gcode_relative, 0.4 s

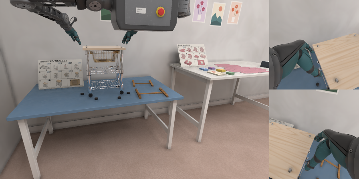R 506 -35 461, 3 41 -91, 100 -1 3, 96, tips 15 -12 123, 23 106 124, 6 105 125, -10 40 66. L 509 346 457, 3 -43 -90, -100 1 -3, 55, tips 15 1 125, 15 -94 125, 6 -44 74, -10 -40 66. Base. Camera -856 325 529, 89 -30 -34, -31 -95 2

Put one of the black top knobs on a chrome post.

T2 G91 G1 X0.0 Y0.0 Z0.0 A0.0 B0.0 C0.0 S68.4
T2 M100 (thumb) 0.2 8.0 -1.0
T2 M100 (index) 6.2 -6.0 0.0
T2 M100 (middle) -1.0 -15.9 38.3
